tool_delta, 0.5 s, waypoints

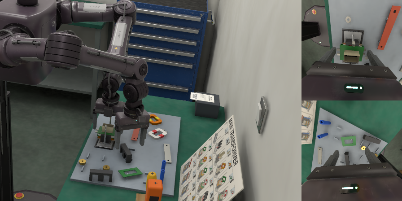R 23 828 1262, 0 100 0, -91 0 -40, 83. L -67 915 1493, 0 100 1, 99 0 -11, 100. Base. Camera 975, 5 46 89, 99 -12 0

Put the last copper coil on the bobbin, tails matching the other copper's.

R500500500 L510508430500500505500
